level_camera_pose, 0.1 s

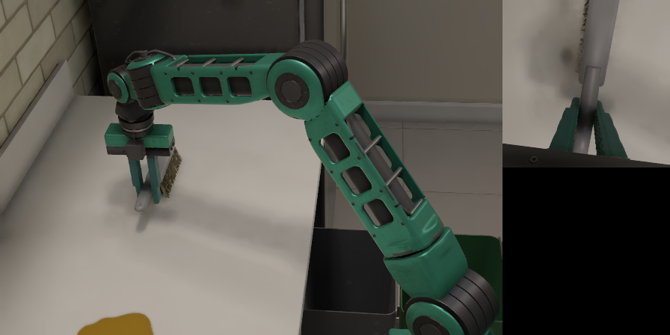R -272 1039 1385, 0 100 0, 99 0 -14, 22. Camera 1083, -3 58 82, 100 6 0
R432760596500600500599500486022

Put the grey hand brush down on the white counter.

R432760596500600500599500486062
